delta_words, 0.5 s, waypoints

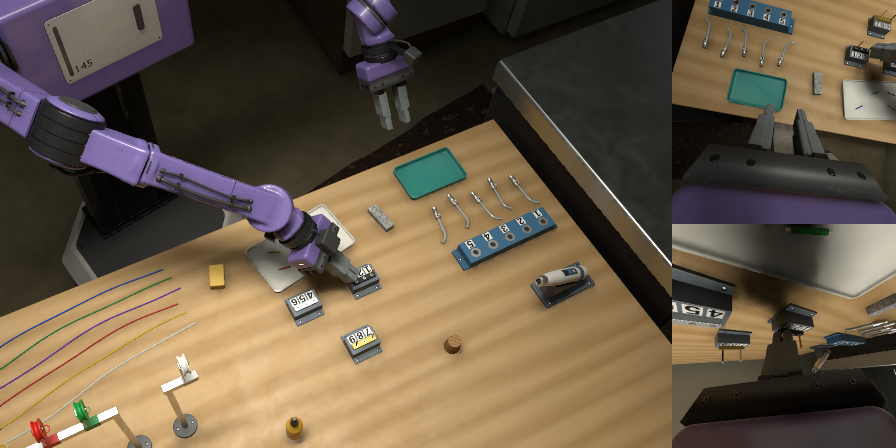R 82 1151 590, 68 70 -22, 30 0 95, 2. L 168 1058 879, 28 82 -50, -88 0 -48, 29. Camera 1199, 4 86 52, 100 -5 0

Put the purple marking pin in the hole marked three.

R left 3 up 25 tipaway 0 open 15 L left 15 down 3 near 61 tipaway 6 tipleft 3 open 4
